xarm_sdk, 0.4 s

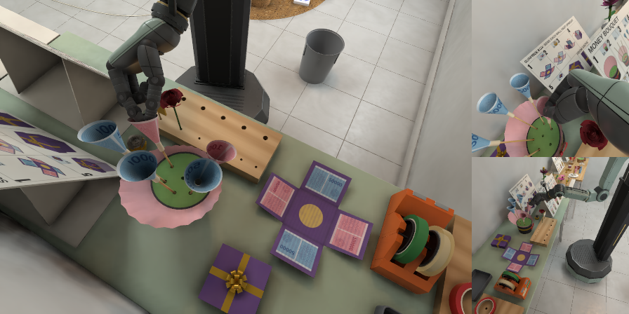R 676 -16 973, 78 27 -56, 17 -96 -22, 0, tips 21 48 148, 22 64 150, 8 53 90, -13 48 80. Camera 944 165 1369, -46 -2 -89, -12 99 4
arm.set_servo_cartesian([675.7, -15.6, 972.6, -158.2, -52.9, -7.9])
arm.set_gripper_position(0)
arm.move_thumb(21.2, 48.5, 147.9)
arm.move_index(22.3, 64.5, 149.7)
arm.move_middle(8.0, 52.5, 89.6)
arm.move_ring(-13.2, 48.3, 80.0)

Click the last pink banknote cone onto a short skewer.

arm.set_servo_cartesian([677.6, -12.8, 964.3, -157.8, -52.2, -8.0])
arm.set_gripper_position(22)
arm.move_thumb(16.6, 39.1, 149.6)
arm.move_index(21.0, 72.4, 150.5)
arm.move_middle(8.2, 52.6, 89.6)
arm.move_ring(-13.2, 48.3, 80.5)
